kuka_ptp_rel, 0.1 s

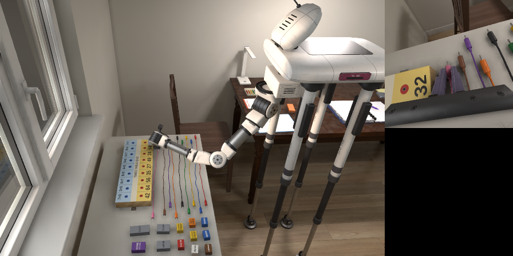R joints -32 44 64 78 -79 -76 -117, 795 -211 776, -2 -71 -70, -100 3 0, 12. Torso joints 675. Base. Camera 735 1275 1907, -8 -82 -56, -100 8 2

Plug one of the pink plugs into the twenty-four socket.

GRIP(0.0)
